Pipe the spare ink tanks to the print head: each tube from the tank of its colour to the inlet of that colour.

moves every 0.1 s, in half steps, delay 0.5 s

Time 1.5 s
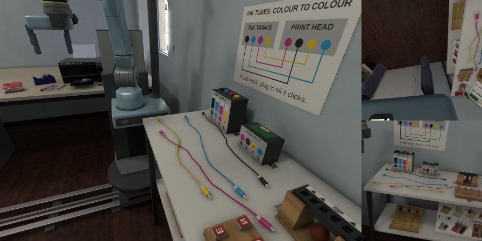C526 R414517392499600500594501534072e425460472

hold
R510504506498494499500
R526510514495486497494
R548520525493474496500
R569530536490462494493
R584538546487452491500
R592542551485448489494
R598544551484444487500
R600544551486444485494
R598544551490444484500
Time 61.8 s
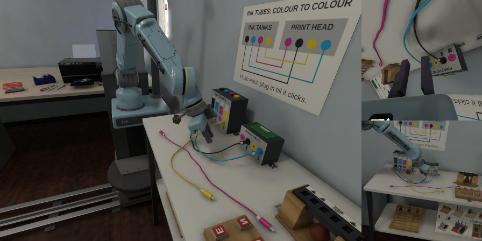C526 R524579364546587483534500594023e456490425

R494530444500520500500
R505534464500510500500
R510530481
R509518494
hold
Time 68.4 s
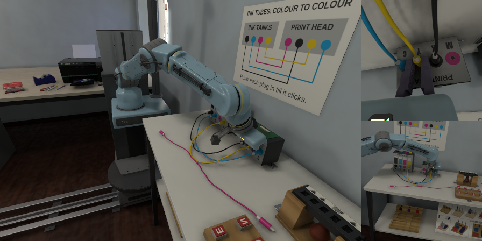C526 R559586369547587517466500594020e478521415

R483472496500498500500
R469464500500492500500
R459472509500482500500
R442482517500470500500
R432492524500458500509
R421496529500448500500
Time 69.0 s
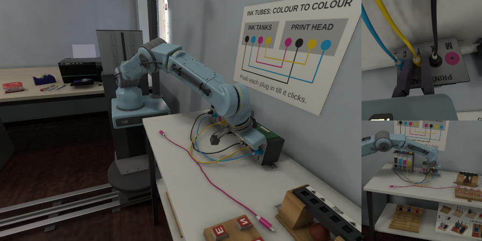C526 R557583368547587517466500594018e476519415

R413498533500442500500
R410498534502440500500
R411498533502440501500
R413498533500440502500
R413502533500440500500
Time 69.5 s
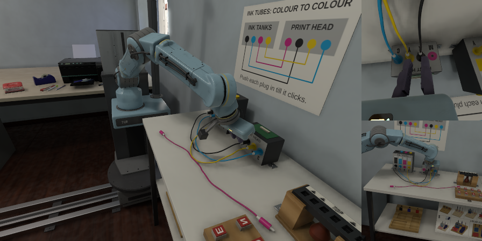C526 R543579372541587528442501582021e465511413

R410504534500440500500
R411502533500442500500
R413504533502440501500e459482500
R415506530502442501500e444494492
R428506527500450502500e436506483
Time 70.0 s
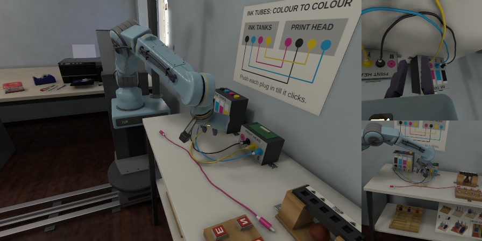C526 R519578381519587546407500538027e453505411

R442504523500460500500e429524475
R451506519500466500500e423542466
R454518522500470500500e433542472
R461528526500478500500e454528483
R477532522500488502500e474522488
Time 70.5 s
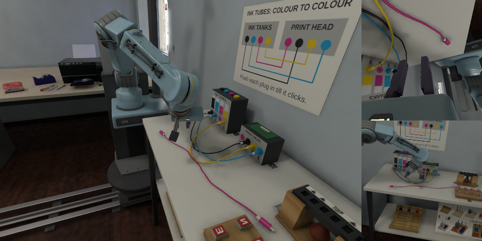C526 R495579389493587549401500485027e439502410

R487528516e485516491
R494516510e495506497
hold
hold
hold
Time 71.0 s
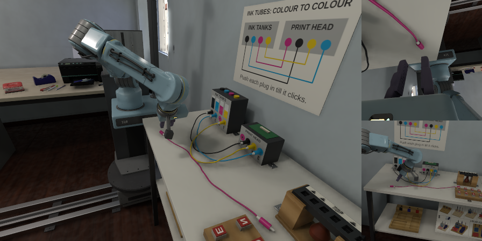C526 R483584396479587545409500458027e424510404

R500512506500498498500
R496524516500496498500
R493532520
R490534519500498500500
R492530517
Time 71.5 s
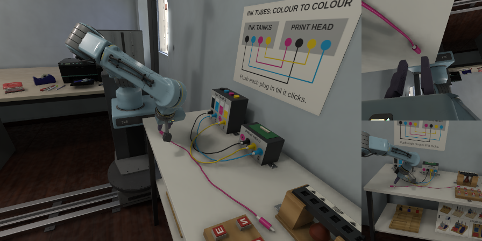C526 R482587397478587545409500458027e424511404

R495520512
hold
R500502500
R500500500500500500473
hold
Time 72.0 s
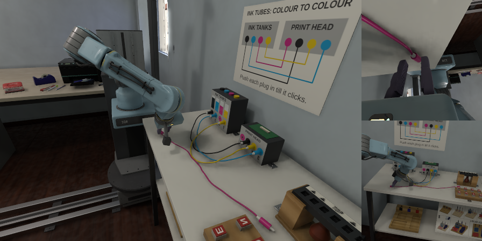C526 R480595402478587545410500456027e422514402

R500500500
hold
hold
hold
hold
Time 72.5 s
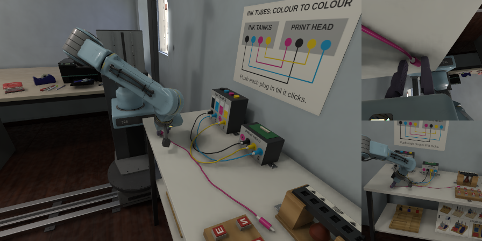C526 R480596402478587545410500456018e422515402

hold
R500484500
R500466500
R502446501500502500500
R507438502500508500500e492470517
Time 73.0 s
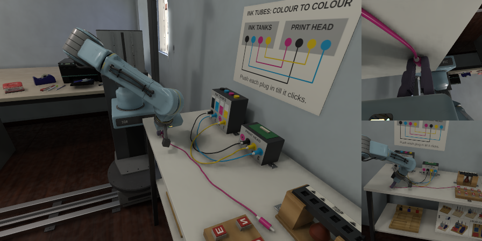C526 R480596402478587545410500456011e422515402

R517448508500518500500
R524468514502530500500
R537486522502544500500
R544494526500552500500
R551496528500558500500
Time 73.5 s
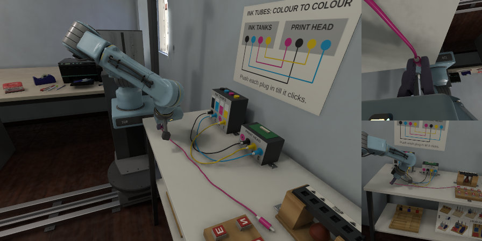C526 R480585403479587545409500458011e421509405

R553498530500560500500
R554498532500562500500
R556498531500560500500
R558498533500562500500e503482512
R560498532500562500500
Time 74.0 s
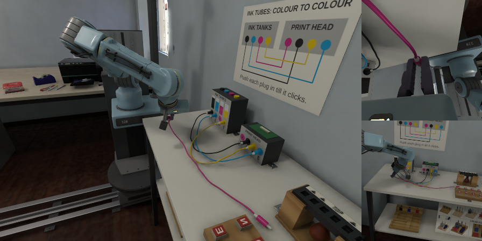C526 R491581409499587550400500498011e419507406

R562498534500560500500
R564500533498560500500
R564500533498560500500
R564500533500558498500
R559500520500550498500
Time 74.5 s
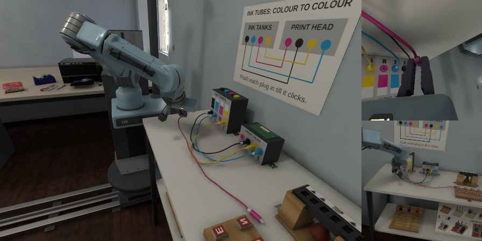C526 R506580417526587542415500553012e420502409

R552500503498540500500
R545500476498524500500
R540502457500512500500
R533512459
R528522474
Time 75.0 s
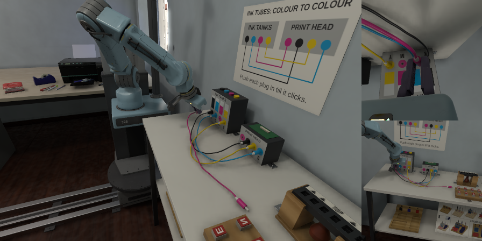C526 R525580425545587521458500591012e434489420

R522528490
R516528500
R509518502
hold
R498500500
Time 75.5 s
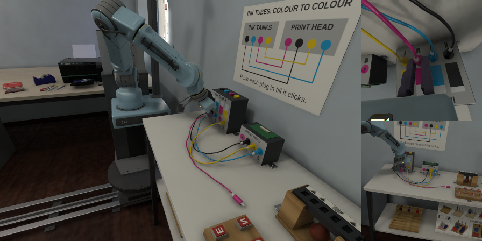C526 R534583417546587517465500594012e443492418

hold
hold
hold
R509500502
R516500506
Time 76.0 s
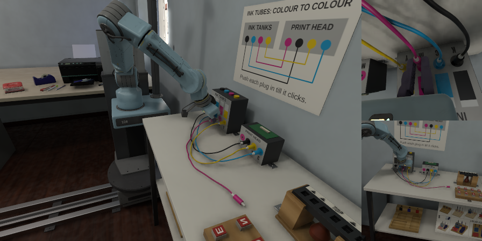C526 R536586418546587517465500594012e446495417

R520500507
R520498507
R518500508
R524502506
R522502507
R520502505
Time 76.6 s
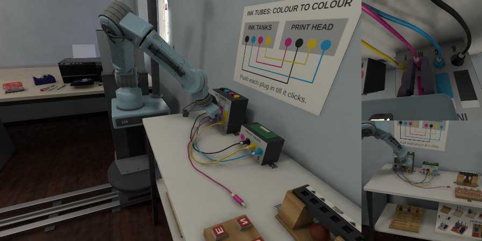C526 R538586419546587517465500594012e449495418

R506502500
R500502498
hold
R500500498
hold
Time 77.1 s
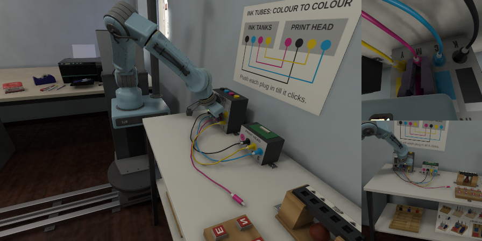C526 R541586420546587517466500594012e452495419

hold
R500500500500500500510
R500500500500502500506
hold
hold
hold
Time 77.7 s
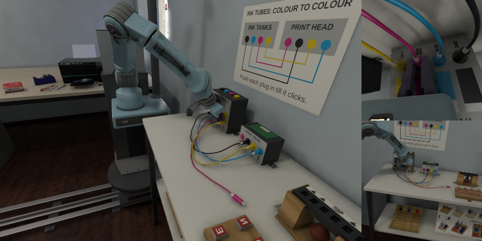C526 R541586420546587517465500594012e451495418

hold
R491484496
R481470490
R479466481500506500500
R485474465500514500500
R490484438500526500500
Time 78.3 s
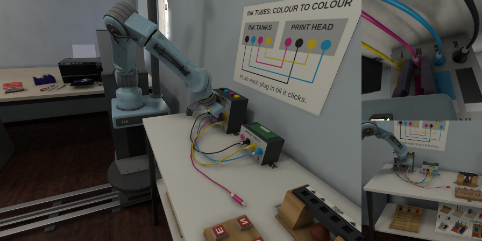C526 R541586420546587517466500594018e451495418

R495492415500536500505
R498496395500544500500
R497498385500550500500
R496498379500552500500
R496500381498550500500
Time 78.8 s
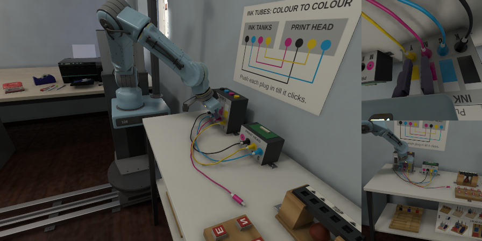C526 R537579411548587511477500597018e445491420

R496502379498552500500
R497502377500554500500
R496504379500552500500
R496506379498552500500
R496506381498550500500
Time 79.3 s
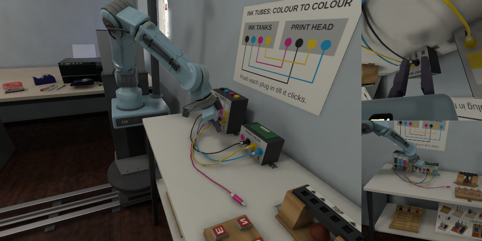C526 R536578380548587489522500598023e450493420

R497508385498548500500
R502518404498538500500
R509528432498526500500
R511534454500514500500
R510534473
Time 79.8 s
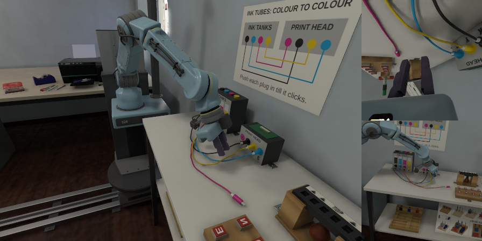C526 R535579344536587466569500573023e464503417

R505520488
hold
hold
hold
R505512495
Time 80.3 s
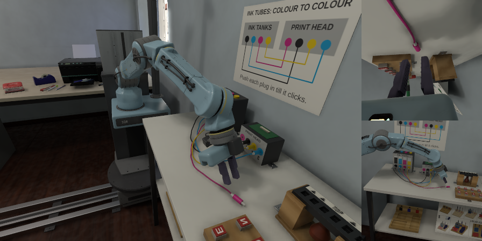C526 R537587329530587461580500560023e473520412

R507524488
R508534483
R510534483
R509528487
R506518492
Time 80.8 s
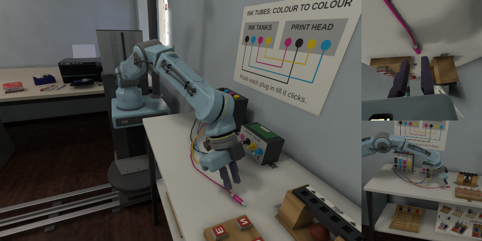C526 R537588329530587460580500560023e474522411

R501506496
R500504498498498500500
R500500500
R500500500500500500478
hold
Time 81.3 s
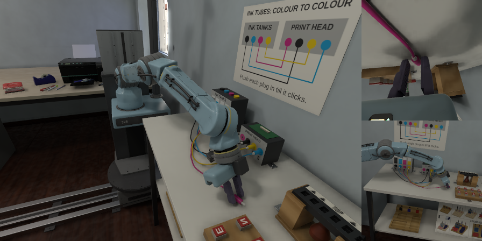C526 R540595325530587460580500560023e477533409

hold
hold
hold
hold
hold
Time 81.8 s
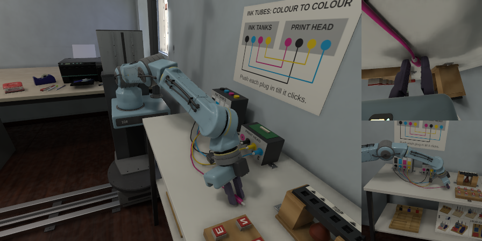C526 R540595325530587460579501561013e477533409

hold
R502484500
R500466500
R501446504500498500500
R501440510500492500500
R502450524500482500500
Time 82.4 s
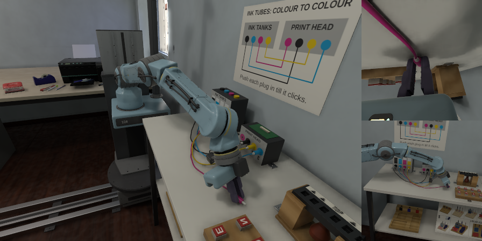C526 R540595325530587460579500561011e477533409

R504470538500472500500
R508486556500460500500e456450499
R510492570502450500500
R508494580501444498500
R510496586500440498500
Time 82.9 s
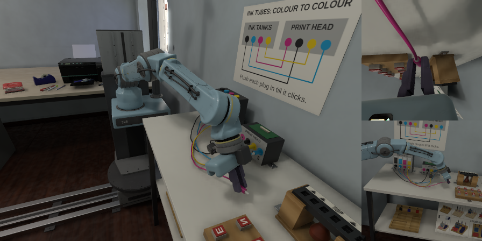C526 R540584327532587461576501564011e474524411

R510496588500440500500
R511498590502440500500
R512498594502440500500
R512498594500440500500
R512498586500446500500
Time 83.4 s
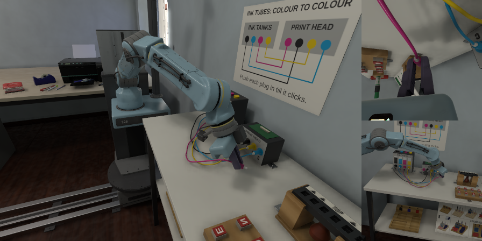C526 R542581344545586478542500591011e462512410

R511502574502454500500
R512514555502468500500
R516526537500480500500
R516530521
R515528509
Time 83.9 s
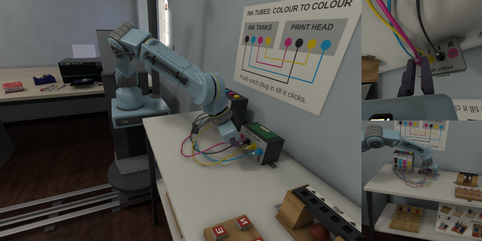C526 R545580369550587505487501599011e455510409

R506518500
hold
R500498500
hold
hold
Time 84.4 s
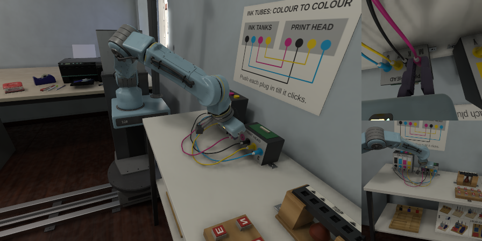C526 R549585381547587516466501594011e457513408

hold
R507500502500500502500
R514500505
R518500506
R518500506
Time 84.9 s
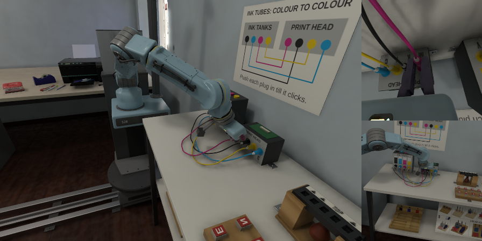C526 R549586381547587516467501594011e457513408

R520500507
R522502507
R522502507
R520502505
R506502500
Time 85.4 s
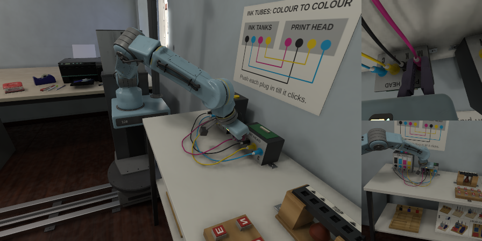C526 R552586382546587516467500594011e460514409

R498500499
hold
R498500499
hold
hold
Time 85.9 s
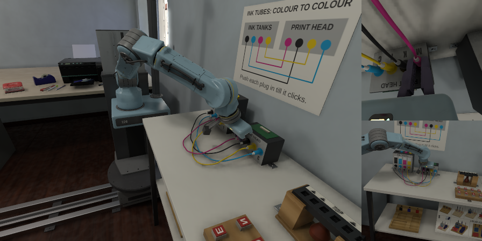C526 R554586383546587516467500594011e462515409

hold
R498500499500500500510
R498500499500500500507
hold
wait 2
R500500498500500500500
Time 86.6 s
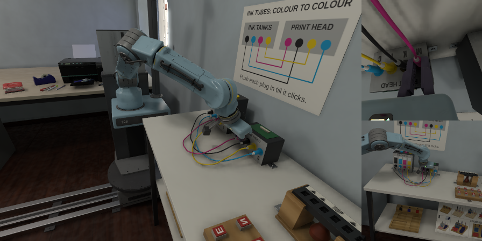C526 R554586383547587517466500594014e462514409

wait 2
R491486496
R480468495
R461450500
R443440504
R423432505
R414430510500498500540
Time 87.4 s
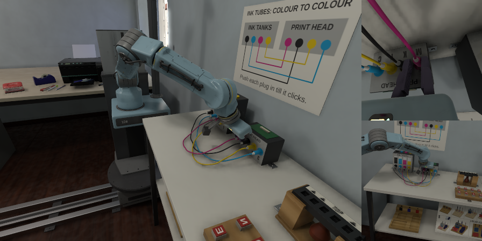C526 R553585382547587517466500594018e461514409

R410432513500498500540
R412434512500500500540
R418438509502500501540
R430446508502500501531
R448460507e454476522
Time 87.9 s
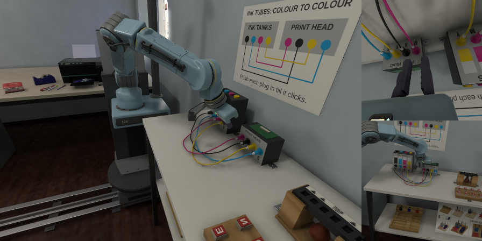C526 R536569383547587516466500594019e445499413

R467474507
R484488502
hold
R500500498
hold
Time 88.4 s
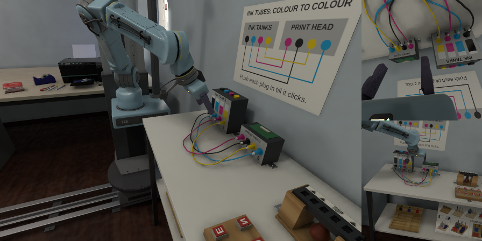C526 R516553386547587516467500594072e427487422

hold
hold
hold
hold
hold
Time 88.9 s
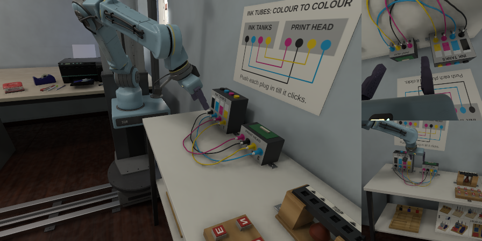C526 R514552386547587517466500594072e426486422

hold
hold
hold
hold
hold
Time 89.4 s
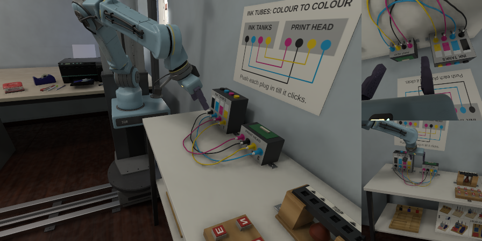C526 R514552386547587517467500594072e426486422

hold
hold
hold
hold
hold
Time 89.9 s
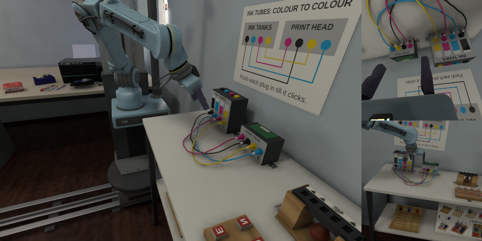C526 R514552386547587517467500594072e426486422

done
